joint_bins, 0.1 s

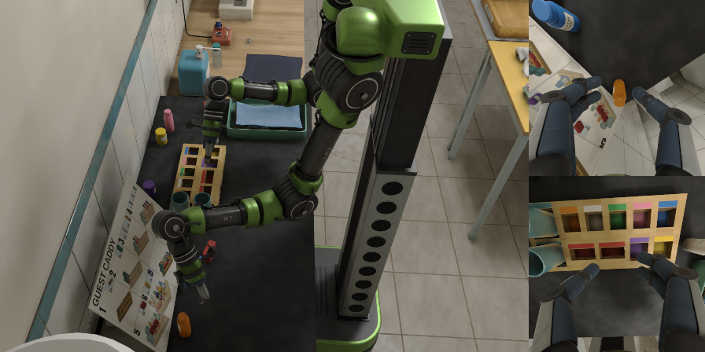R joints -16 -2 108 37 -87 104, 463 -50 137, 15 0 -99, 5 -100 0, 52, tips 0 -34 145, 12 36 147, -12 35 147. L joints 27 11 94 -41 -113 -87, 432 478 147, 0 -1 -100, -71 71 0, 43, tips 0 30 146, 12 -29 147, -12 -30 147. Torso joints 817. Base. Camera 234 1195 1416, 2 -67 -74, -100 -5 2

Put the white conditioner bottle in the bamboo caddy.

138 128 128 131 120 122 95 128 128 128 128 126 128 128 126 128 128 128 128 128 128 128 86 128 128 128 128 128 128 128 128 128 128 128 128 128
